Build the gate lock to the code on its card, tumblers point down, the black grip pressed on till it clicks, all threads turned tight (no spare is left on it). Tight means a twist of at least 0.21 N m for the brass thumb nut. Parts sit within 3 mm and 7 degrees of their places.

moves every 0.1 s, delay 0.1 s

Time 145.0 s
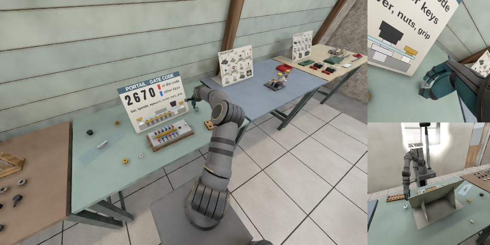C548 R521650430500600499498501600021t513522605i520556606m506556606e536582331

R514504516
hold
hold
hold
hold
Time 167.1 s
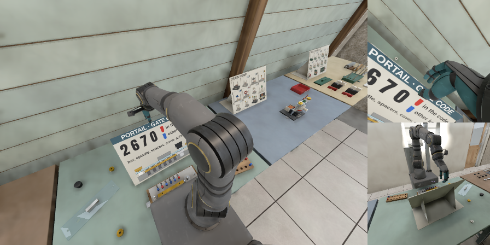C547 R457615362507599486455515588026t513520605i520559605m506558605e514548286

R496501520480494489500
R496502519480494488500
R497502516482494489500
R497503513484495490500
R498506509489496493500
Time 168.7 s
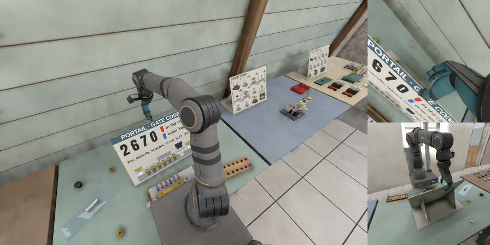C547 R457623367527587458454550573026t513520605i520559605m506558605e511558311

R507522489
R505514493
hold
hold
R501500500
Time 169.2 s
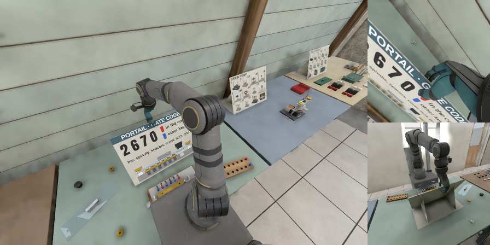C547 R459628364526587458454550573026t513520605i520559605m506558605e512557309

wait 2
Rt500506500i500494500m500495500
hold
Rt500506500i500494500m500494500
Rt500506500i500494500m500494500
Rt500505500i500494500m500494500
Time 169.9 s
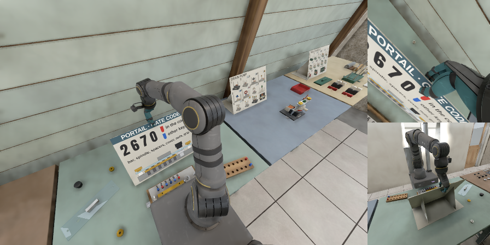C547 R459628364527587458454550573013t513527605i520552606m506552606e512557309

Rt500506500i500494500m500494500
Rt500506500i500494500m500494500
Rt500506500i500494500m500494500
R502498498502500501500t500504499i499496499m500498499
R505495493504500502500t501511496i498494497m499495497
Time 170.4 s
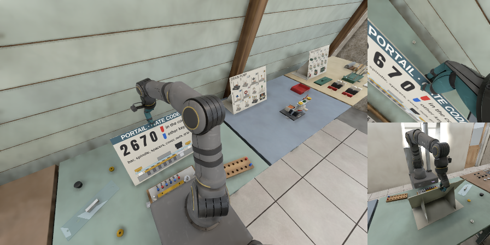C548 R459628364526587458454550573000t513532605i521545607m506545606e512557309

R509492487506500504500t502520490i497490495m498491494
R512489482508500505500t503527486i497489494m498488493
R515487479509500506500m499490494
R516487477509500506500t503528486i496487493m499488494
R516487475510500506500t503527487
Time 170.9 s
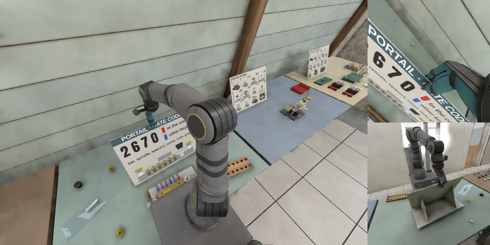C547 R463625358521592467451539578000t513534604i521544605m505544605e515550295

R516488475510500506500
R515490477509501506500
R513492481507500505500
R510491488505500503500
R506487494
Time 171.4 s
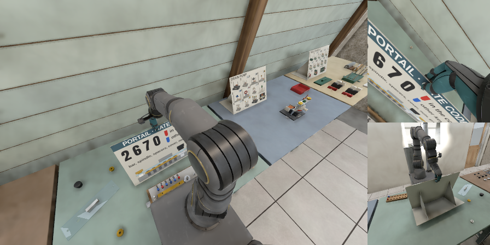C547 R468621350514597479448525582000t513534605i521544605m506544605e514548274

R503480498
R501475500
R505467503
R513458509
R528458516499501500500
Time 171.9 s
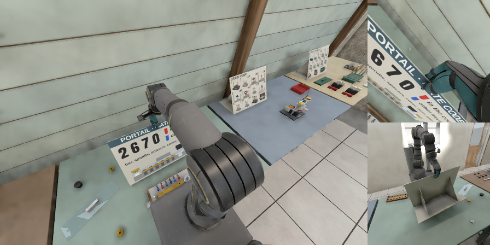C547 R470612349513597480448524582000t513534605i521544605m506544605e514548270

R544467525
R556480532
R562491536
R565497537
R565501537
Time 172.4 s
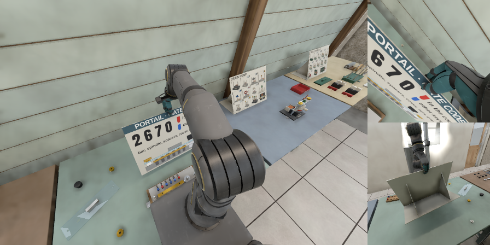C547 R489603361513597479449525582000t513534605i521544605m506544605e516548274

R561509534
R551521529
R537528520
R522528512
R511521506
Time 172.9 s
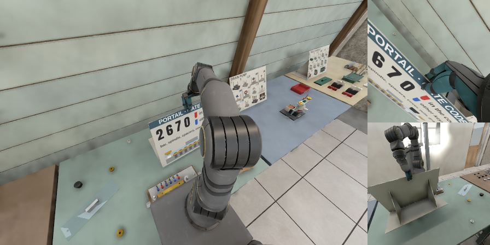C548 R508610371513597479449525582000t513534605i521544605m506544605e519548283

hold
hold
hold
hold
R499504500500501500500
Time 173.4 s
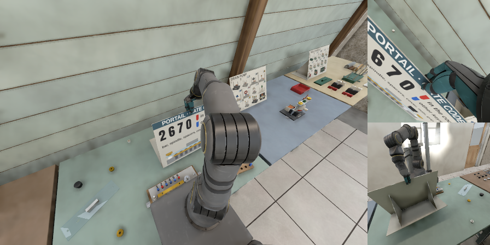C547 R509614371513597479449525582000t513534605i521544605m506544605e519548284

R499510500500502500500
R499516500
R499518501500502500500
R497518505499502499500
R494516509497502498500
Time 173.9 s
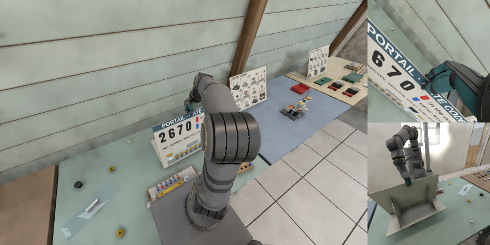C547 R508619371513597479451525583000t513534605i521544605m506544605e520548285

R491514516494502497500
R487512521492501496500
R485512525490500495500e507513543
R484512526490500494500
R485512526489500494500
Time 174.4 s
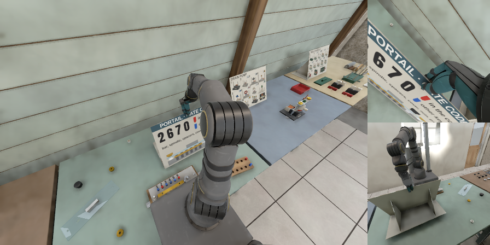C547 R504624379518593468454536581000t513534605i521544605m506544605e521552299

R486513525490500494500
R487512522491500495500
R489510518493500495500t504527486i495485493
R493507511495500497500
hold
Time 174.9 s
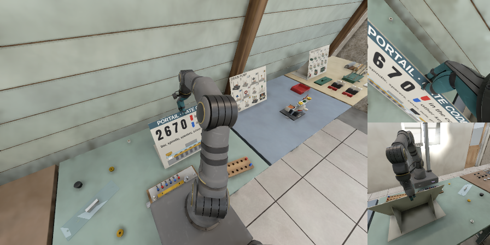C548 R499628386524587458457549576000t513534604i518544605m506544605e520559313

hold
hold
hold
Rt503521491i500488495m499491495
R500500501t501507498i500496499m500497499
R499496503502500501500t500499500i499500500m500501500
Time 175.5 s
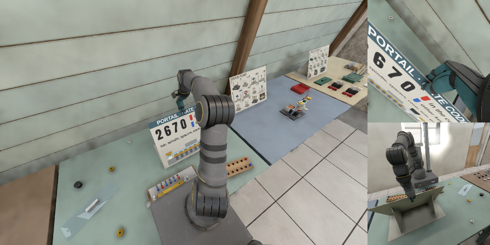C548 R499629387525587457457550575000t513533605i520544606m506544605e520560314

R497490505505500503500i497502500
R495481508509500505500t500499500i499502500m500502500
R494474510511500506500t500499500i500503500m500502500
R495473509509500505500t500496499i499506500m500506500
R494475505t500490499i500511500m500511500
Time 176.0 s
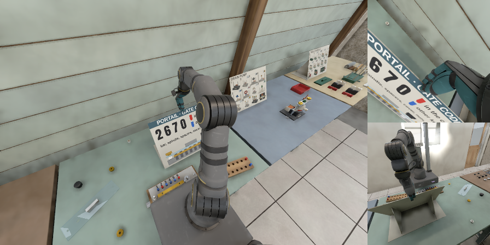C547 R497622390520592466454539580004t513530605i517547606m506547605e521558311

R482479500503500502500i501510500m500510500
R465484496502501501500
R446489493505502503500i502503500
R434494491508504504500
R427496489509505505500
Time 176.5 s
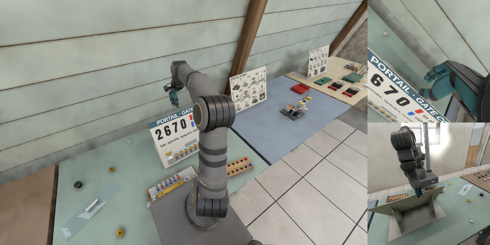C548 R484616389516594471455533583023t513521604i519557606m506557606e517556309

R425498489509505505500i501500500
R424499489509505505500
R424500489509505505500
R423499489509505505500
R423499489509504504500
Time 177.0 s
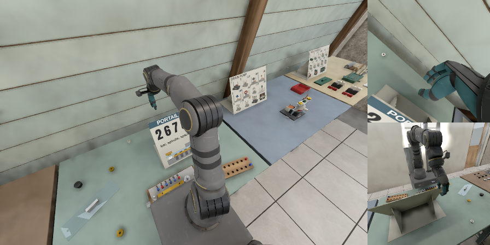C547 R454616385509598482459520589024t513521604i520557606m506557606e508557307

R423499489509504504500
R424501489509504504500
R426507489509504504500
R429516489509505504500
R438532490509504504500
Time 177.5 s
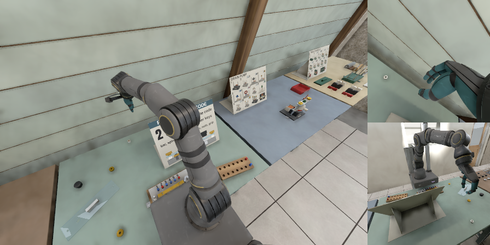C547 R425617381504600493464508593024t513521604i520557606m506557606e494563309

R449548492508504504500
R462562494e471524505
R472570496e474527507
R480574498e477529509
R486576498e477530508
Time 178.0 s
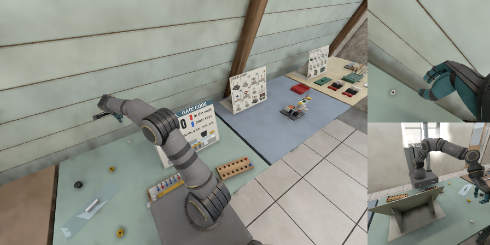C547 R408640379500600499467501594024t513521604i520557606m506557606e482573311

R491577499501500500500e478532507
R494576499
R496570499
R498561499
R499549500
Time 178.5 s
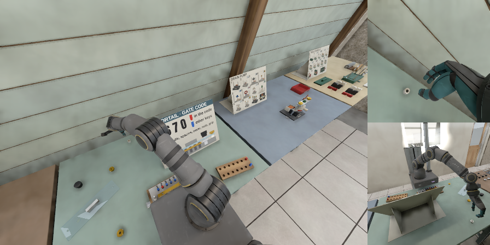C548 R405668378501600500467500594024t513521604i520557606m506557606e474586314

R501539500
R501525501
R501513500
hold
hold
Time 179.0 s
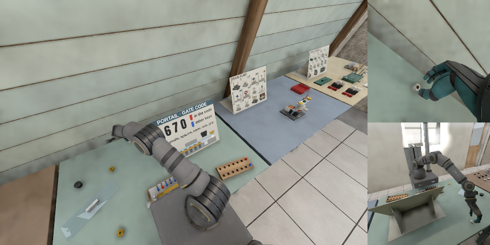C547 R405679378500600500467500594024t513521604i520557606m506557606e471592314

hold
R501505501t500498501i500503500m499503500
R501511502500500501500
R500518502t500498500
R500522502m500501500
R500521501
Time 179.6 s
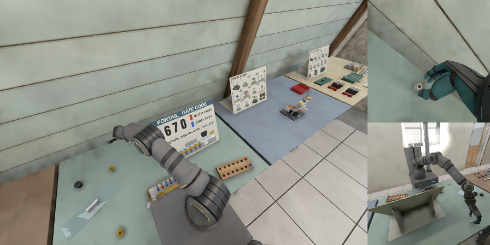C547 R405682379500600500467500594028t513519605i520560606m505560606e470595315

R501518500
R501511500
hold
hold
hold
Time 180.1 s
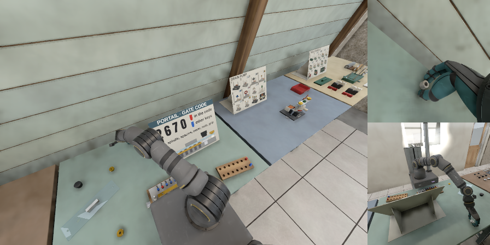C547 R405688379500600500467500594029t513519604i520560606m505560606e469598315

hold
Rt500505500i500493500m500494500
hold
Ri500493500m500494500
Rt500504500i500493499m500494499
Rt500504500i500493499m500494499
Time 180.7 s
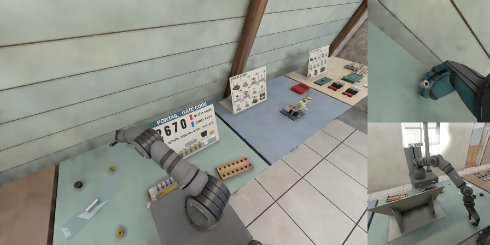C547 R405688379500600500467500594017t513524604i520552606m505553605e469598315

Ri500494500m500495500
Rt500499500i499500500m500498500
Rt500504499i499499499
Rt501508498i499498499m500498499
Rm500499499
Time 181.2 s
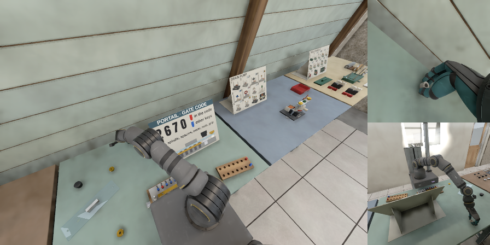C547 R405688379500600500467500594013t513525604i520549605m505550606e469598315

R501495500t501508498i500496499m500497498
R501487500
R501474500
R500460501
R501456500
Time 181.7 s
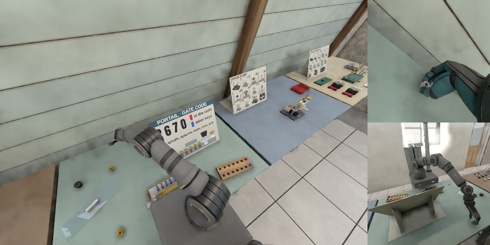C548 R405682379499600500467500594011t513526604i521549605m505551605e470594314

R501461500
R501474500
hold
hold
hold
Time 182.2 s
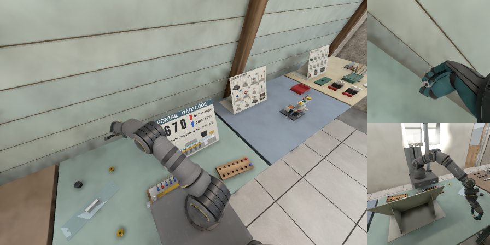C547 R405672379500600500467500594011t513526604i521549605m505551605e472588314

hold
R501499500
B497504500
B491511500
B484520500
B478528500
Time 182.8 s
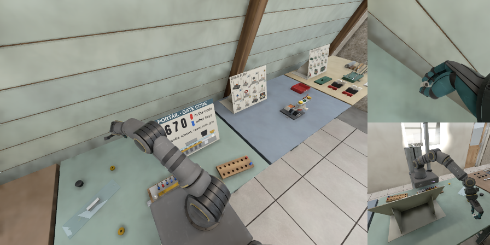C548 R405672378500600500467500594011t513526604i521549605m505551605e472588313

B472536500
B467542500
B462548500
B459552501
B456556501
